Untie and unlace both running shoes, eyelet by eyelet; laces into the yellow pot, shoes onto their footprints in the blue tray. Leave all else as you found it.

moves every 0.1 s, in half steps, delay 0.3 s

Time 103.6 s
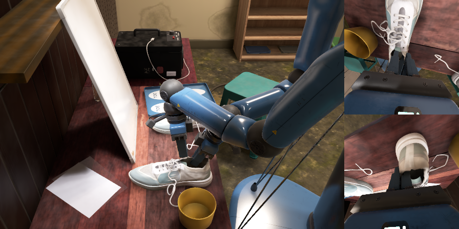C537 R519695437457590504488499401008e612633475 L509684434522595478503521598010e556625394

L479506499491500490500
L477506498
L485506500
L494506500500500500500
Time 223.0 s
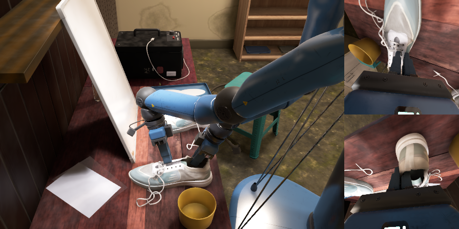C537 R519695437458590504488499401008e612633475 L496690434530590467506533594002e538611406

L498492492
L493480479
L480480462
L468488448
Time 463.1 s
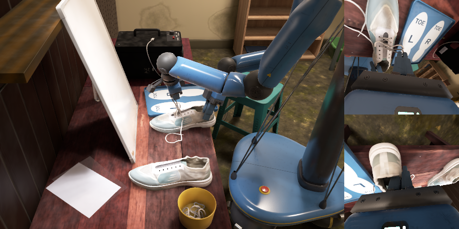C537 R534695501466589470534482408009e627633549 L502676516515590542471463588002e565626460

L496518507
hold
hold
hold
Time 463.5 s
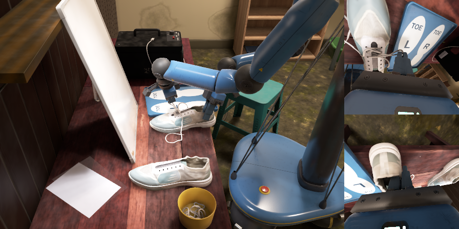C537 R534695501466589470534482408009e627633549 L499686520517589542470464588002e561624463

L499500498499500498517
hold
hold
hold
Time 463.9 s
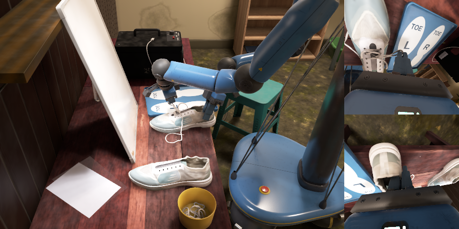C537 R534695501466589470534482408009e627633549 L499686520517589542470464588002e561624463

hold
hold
L501496502
L501480502
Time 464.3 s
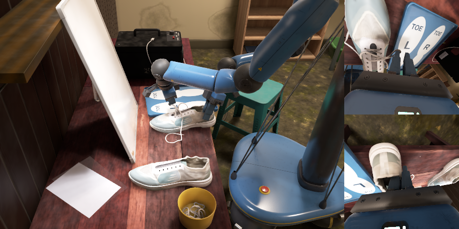C537 R534695501466589470534482408009e627633549 L499686520517589542470464588019e561624463

L502462501
L511452495
L525458480
L543484460501500498500
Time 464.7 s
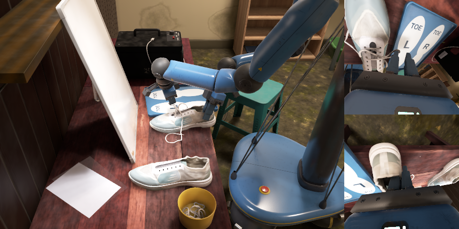C537 R534695501466589470534482408009e627633549 L499681521517589542470464588019e562624463

L555510445
L555520440501500498500
L553520445
L540516459499500498500
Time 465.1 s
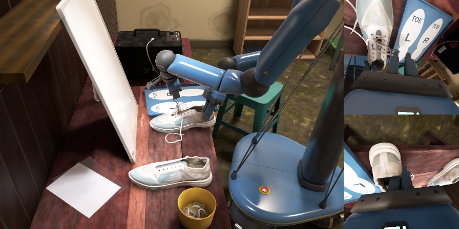C537 R534695501466589470534482408009e627633549 L507677514518589543470464588019e572629457

L526510474
L513504486499500498500
hold
hold
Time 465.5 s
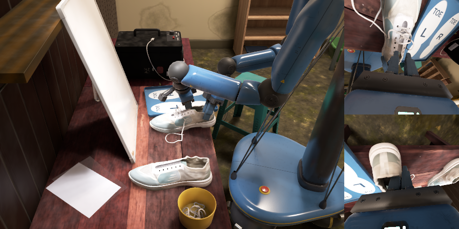C537 R534695501466589470534482408009e627633549 L517680504518588543469464588019e582632452

L500504500500500500491
L498518501
L496532499
L493534498
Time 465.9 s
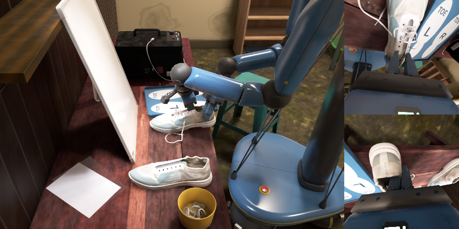C537 R534695501466589470534482408009e627633549 L518681503519588543469464588019e582632451

L489528497
L480518495500500500500
L476510495
L476508495
